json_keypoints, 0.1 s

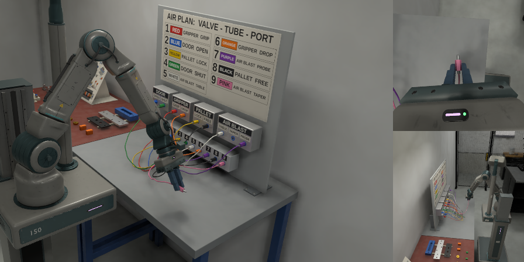R 272 414 952, 49 9 -87, 17 -99 0, 15. Base. Camera 1134 -387 1686, -65 65 -40, 68 73 8
{"arm": {"points": [213.3, 403.7, 1056.1, 269.3, 431.3, 952.2, 275.2, 397.2, 952.1]}, "base": [0.0, 0.0, 0.000]}

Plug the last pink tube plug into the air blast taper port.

{"arm": {"points": [213.7, 400.7, 1088.8, 266.7, 430.7, 984.9, 273.4, 411.9, 984.8]}, "base": [0.1, 0.0, 0.000]}
